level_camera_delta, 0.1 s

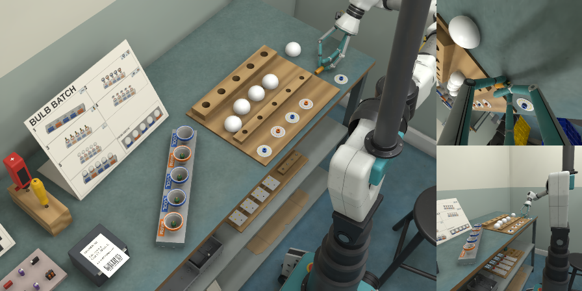R 382 1480 1513, -41 82 -39, 89 28 -36, 27, tips 0 -15 200, -28 -16 173, -10 7 198. Base. Camera 1488, 0 79 61, 100 0 0

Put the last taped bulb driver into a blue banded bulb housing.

R500500500500500500485t500503499i499499498m504496498 B500500500
